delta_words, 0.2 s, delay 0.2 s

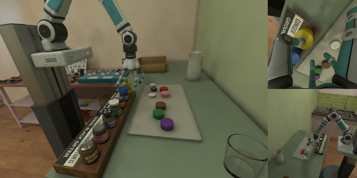R -34 263 712, -4 100 3, 85 5 -52, 75, tips 0 -44 143, 113 -36 129, 27 37 147, -27 37 147, -111 -36 131. Base. Camera 390, -4 40 92, 100 9 0

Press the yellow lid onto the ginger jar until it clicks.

R down 18 near 2 tipnear 2 cw 1 tipright 2 open 4t500494506i500500500m500500500r500500500l497499497 B500500500
